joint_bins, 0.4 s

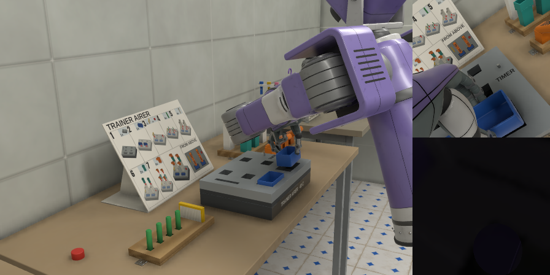R joints 91 43 -32 62 92 -115 -86, 528 -309 242, 0 0 -100, -26 97 0, 62, tips 15 8 125, 24 85 126, 6 85 126, -10 40 66. L joints 92 -1 -81 98 33 -110 106, 446 -118 140, -7 -7 -99, -94 -34 9, 45, tips 15 -16 125, 23 -76 126, 6 -76 125, -10 -43 56. Torso joints 409. Base. Camera -437 885 563, 77 -58 -27, -62 -79 -4

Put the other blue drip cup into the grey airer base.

128 128 128 128 128 128 128 167 128 128 128 128 128 128 128 128 128 128 128 128 127 129 126 129 126 131 130 81 128 128 128 128 128 128 128 128 128 128 128 128 128 128 128 128
